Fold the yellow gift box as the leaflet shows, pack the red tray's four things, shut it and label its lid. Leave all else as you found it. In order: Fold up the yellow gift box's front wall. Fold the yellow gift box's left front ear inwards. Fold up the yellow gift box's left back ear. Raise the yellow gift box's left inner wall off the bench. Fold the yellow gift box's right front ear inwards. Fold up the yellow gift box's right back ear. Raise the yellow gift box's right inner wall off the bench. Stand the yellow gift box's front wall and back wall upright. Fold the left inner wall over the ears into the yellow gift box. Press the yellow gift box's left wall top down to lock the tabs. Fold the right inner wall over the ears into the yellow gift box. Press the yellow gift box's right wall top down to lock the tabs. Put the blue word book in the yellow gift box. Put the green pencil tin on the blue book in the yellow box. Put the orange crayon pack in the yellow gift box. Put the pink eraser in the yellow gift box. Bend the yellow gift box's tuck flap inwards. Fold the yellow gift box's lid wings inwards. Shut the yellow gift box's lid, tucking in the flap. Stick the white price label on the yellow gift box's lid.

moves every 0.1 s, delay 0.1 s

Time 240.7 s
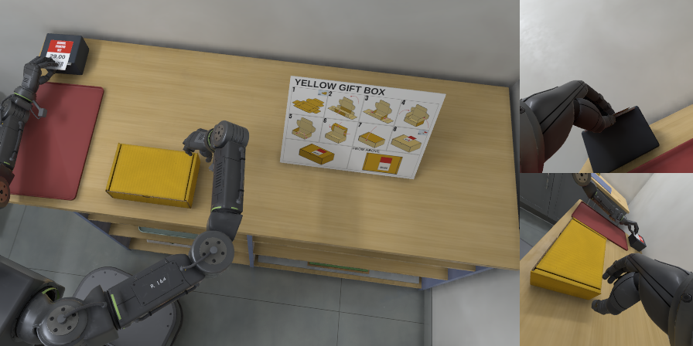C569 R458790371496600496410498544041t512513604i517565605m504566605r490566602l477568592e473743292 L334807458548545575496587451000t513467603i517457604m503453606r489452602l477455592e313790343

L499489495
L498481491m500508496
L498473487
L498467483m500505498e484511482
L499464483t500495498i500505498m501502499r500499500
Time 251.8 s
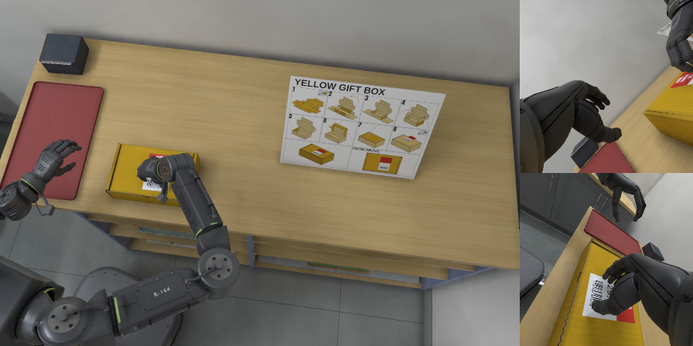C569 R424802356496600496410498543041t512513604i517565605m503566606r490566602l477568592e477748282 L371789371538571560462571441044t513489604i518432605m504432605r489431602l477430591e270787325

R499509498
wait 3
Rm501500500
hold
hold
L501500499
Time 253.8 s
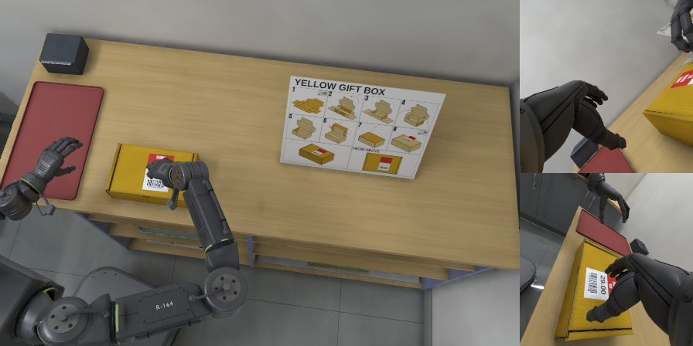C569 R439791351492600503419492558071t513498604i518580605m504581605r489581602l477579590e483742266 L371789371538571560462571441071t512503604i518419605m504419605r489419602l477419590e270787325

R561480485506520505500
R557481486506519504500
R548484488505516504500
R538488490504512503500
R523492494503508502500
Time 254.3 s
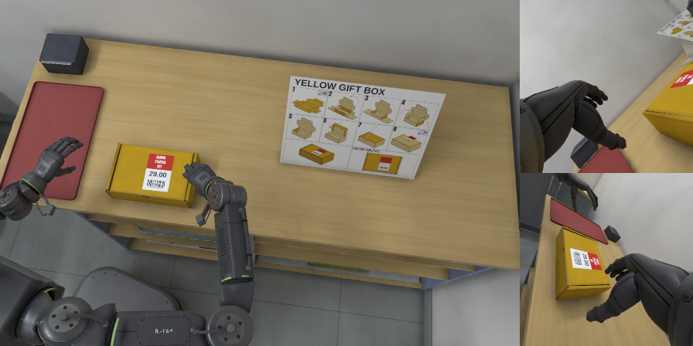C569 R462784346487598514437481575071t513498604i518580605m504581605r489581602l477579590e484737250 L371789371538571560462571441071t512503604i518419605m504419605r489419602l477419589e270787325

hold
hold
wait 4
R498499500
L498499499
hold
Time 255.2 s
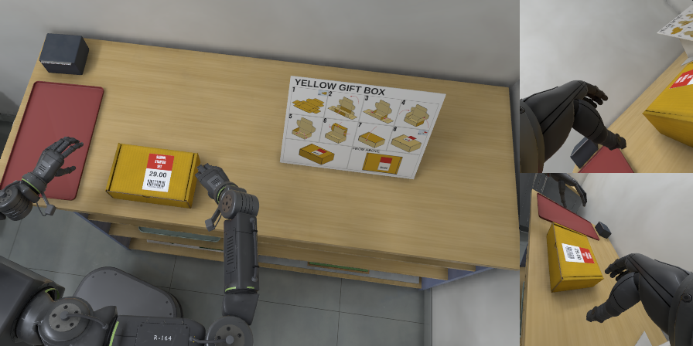C569 R466782345487598517441479578071t513498604i518580605m504581605r489581602l477579590e484737248 L371789371538571560462571441071t512503604i518419605m504419605r489419602l477419589e270787325

hold
hold
hold
hold
hold
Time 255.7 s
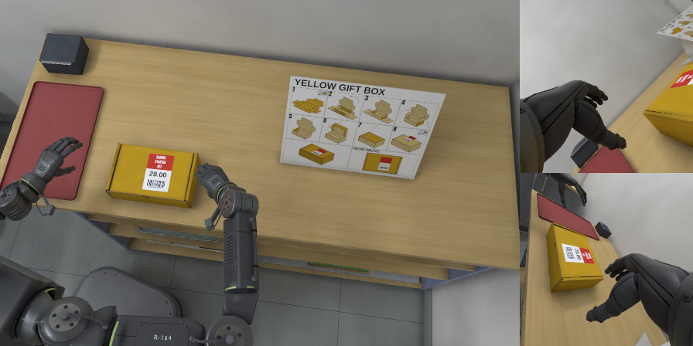C569 R466782345487598517441479578071t513498604i518580605m504581605r489581602l477579590e484737248 L371789371538571560462571441071t512503604i518419605m504419605r489419602l477419589e270787325

hold
hold
hold
hold
hold
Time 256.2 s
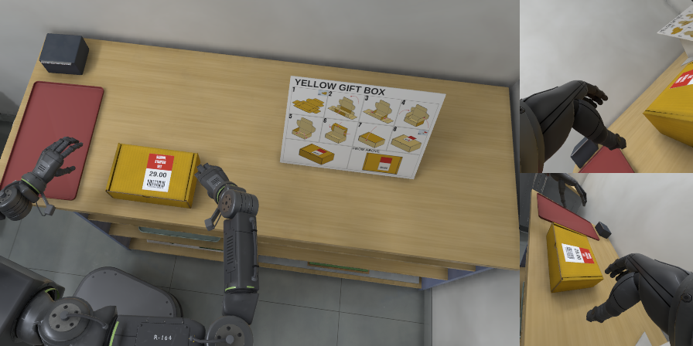C569 R466782345487598517441479578071t513498604i518580605m504581605r489581602l477579590e484737248 L371789371538571560462571441071t512503604i518419605m504419605r489419602l477419589e270787325

done
